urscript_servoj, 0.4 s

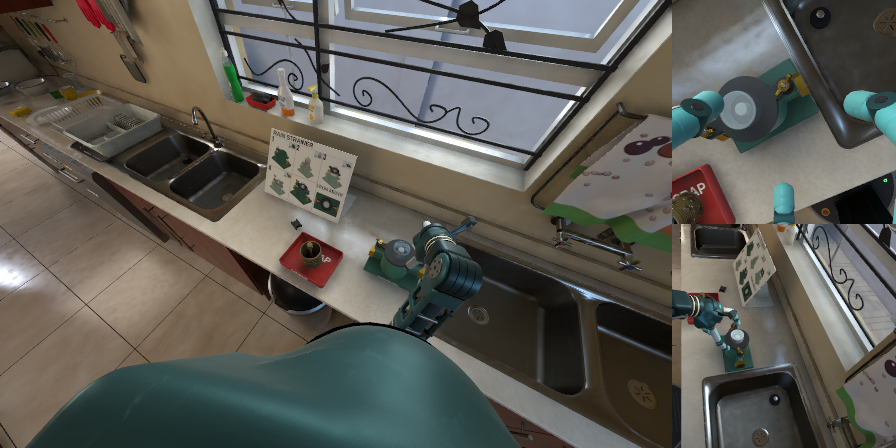R joints 20 14 140 29 -96 150, 480 -81 260, 41 -9 -91, -84 -42 -34, 100, tips 0 -58 153, 51 29 153, -50 29 152. Torso joints 812. Base. Camera 98 30 799, 55 24 -80, 40 -92 0
servoj([0.3542, 0.2431, 2.4521, 0.5137, -1.6810, 2.6156])
rq_move(83)
set_thumb([0.000, -0.058, 0.153])
set_index([0.051, 0.029, 0.153])
set_middle([-0.050, 0.029, 0.152])
set_torso([0.812])
set_base([0.000, 0.000, 0.0000])

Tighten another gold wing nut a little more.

halt
